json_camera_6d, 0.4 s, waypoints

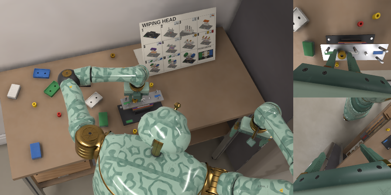R 395 162 1338, -9 50 86, -95 -30 7, 110. L -55 8 1610, -9 50 86, 99 -1 12, 32. Base. Camera 1506, 9 -50 -86
{"right": {"position": [0.395, 0.162, 1.338], "rotation": [-0.297, 0.813, -0.500, -0.950, -0.303, 0.072], "gripper": 0.110}, "left": {"position": [-0.055, 0.008, 1.610], "rotation": [-0.071, -0.866, 0.495, 0.993, -0.014, 0.118], "gripper": 0.032}, "base": [0.000, 0.000, 0.000]}

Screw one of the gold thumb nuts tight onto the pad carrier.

{"right": {"position": [0.395, 0.162, 1.338], "rotation": [-0.297, 0.814, -0.500, -0.950, -0.303, 0.072], "gripper": 0.110}, "left": {"position": [-0.055, 0.008, 1.610], "rotation": [-0.856, -0.481, 0.188, 0.508, -0.720, 0.472], "gripper": 0.032}, "base": [0.000, 0.000, 0.000]}
